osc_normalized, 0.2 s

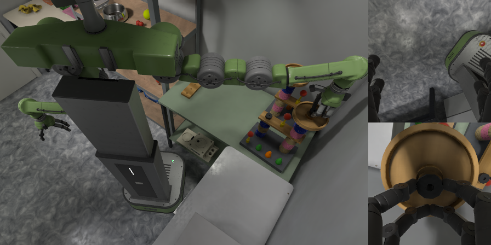R 69 -838 1148, 0 0 -100, 97 -23 0, 27, tips 19 -21 146, 18 22 146, -18 5 140, -18 -5 140. L 11 508 842, 0 0 -100, 51 -86 0, 126, tips 18 74 147, 18 -74 147, -18 -74 147, -18 74 147. Base. Camera -546 -357 1942, 53 9 -84, 12 -99 -3

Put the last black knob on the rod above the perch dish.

[-0.041, 0.023, 0.000, 0.001, 0.000, -0.645, 0.80, 0.000, 0.000, 0.000, 0.000, -0.006, 0.005, 0.000, 0.000, 0.000, 0.000, 0.000, 0.000, 0.000, 0.000, 0.000, 0.000, 0.000, 0.000, -1.00, 0.000, 0.000, 0.000, 0.000, 0.000, 0.000, 0.000, 0.000, 0.000, 0.000, 0.000, 0.000, 0.000, 0.000, 0.000]
